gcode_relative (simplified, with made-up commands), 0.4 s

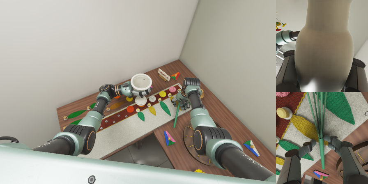R 553 -217 38, -3 0 -100, -21 -98 0, 25, tips 0 -24 145, 12 12 147, -12 24 146. L 544 2 249, 17 -96 20, 98 17 -2, 45, tips 0 35 144, 12 -24 145, -12 -30 145. Base. Camera 124 8 823, 54 6 -84, 12 -99 0

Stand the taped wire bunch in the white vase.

T1 G91 G1 X0.0 Y-0.5 Z25.5 A0.0 B0.0 C0.0 S13.9
T1 M100 (thumb) 0.0 1.1 -0.1
T1 M100 (index) 0.0 -1.0 0.2
T1 M100 (middle) 0.0 -1.3 -0.3
T2 G91 G1 X0.0 Y0.0 Z0.0 A0.0 B0.0 C0.0 S30.0
